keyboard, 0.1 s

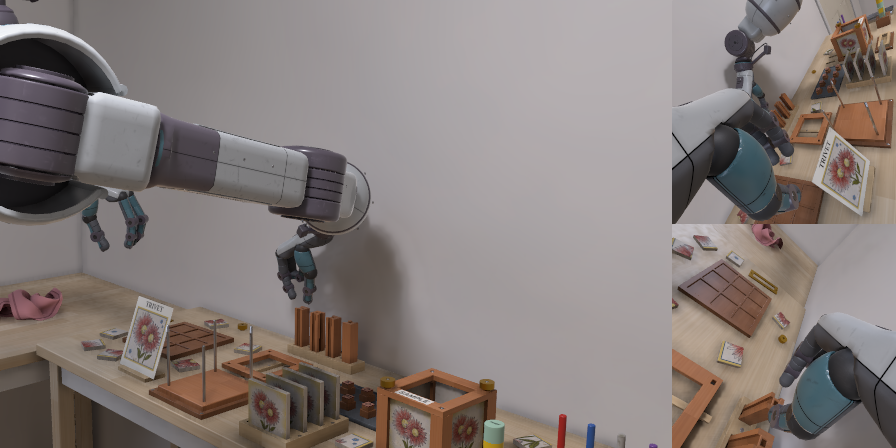R -72 509 1889, 9 99 9, -71 0 71, 14, tips 21 34 153, 23 82 155, 9 55 93. L -462 382 1822, 17 99 -1, -98 17 7, 36, tips 22 -30 153, 34 -86 155, 9 -86 154. Base. Camera 652, 0 18 98, 100 -2 0

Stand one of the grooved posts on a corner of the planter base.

R> d1 f9 w2
